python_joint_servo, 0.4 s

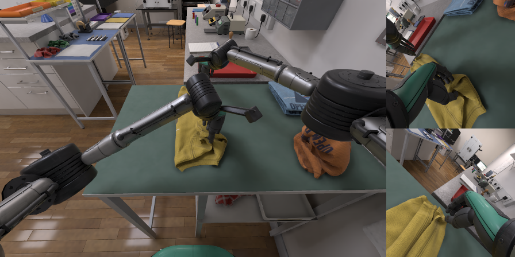R joints 90 11 -90 44 66 -39 27, 752 -46 961, 20 5 -98, 94 27 21, 4, tips 15 37 125, 21 57 126, 4 56 125, -13 57 122, -27 59 109. L joints 58 14 -61 107 33 -94 45, 448 -66 942, -10 5 -99, -91 41 11, 30, tips 15 -25 125, 21 -70 125, 4 -69 125, -12 -70 121, -28 -72 109. Torso joints 271. Base. Head 0 42. Camera 125 0 1324, 68 0 -74, 0 -100 0
right.servo_j([1.564, 0.197, -1.571, 0.766, 1.152, -0.687, 0.477])
right.gripper.move(0.004)
right.move_thumb(0.015, 0.037, 0.125)
right.move_index(0.021, 0.057, 0.126)
right.move_middle(0.004, 0.056, 0.125)
right.move_ring(-0.013, 0.057, 0.122)
right.move_little(-0.027, 0.059, 0.109)
left.servo_j([1.010, 0.251, -1.059, 1.860, 0.583, -1.637, 0.782])
left.gripper.move(0.030)
left.move_thumb(0.015, -0.025, 0.125)
left.move_index(0.021, -0.070, 0.125)
left.move_middle(0.004, -0.069, 0.125)
left.move_ring(-0.012, -0.070, 0.121)
left.move_little(-0.028, -0.072, 0.109)
torso.move(0.271)
base.move(0.000, 0.000, 0.000)
head.move(-0.001, 0.732)

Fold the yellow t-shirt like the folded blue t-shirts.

left.servo_j([1.013, 0.247, -1.058, 1.850, 0.583, -1.633, 0.779])
left.gripper.move(0.018)
left.move_thumb(0.015, -0.031, 0.125)
left.move_index(0.021, -0.063, 0.124)
left.move_middle(0.004, -0.064, 0.125)
left.move_ring(-0.012, -0.063, 0.121)
left.move_little(-0.028, -0.064, 0.109)
head.move(-0.001, 0.734)
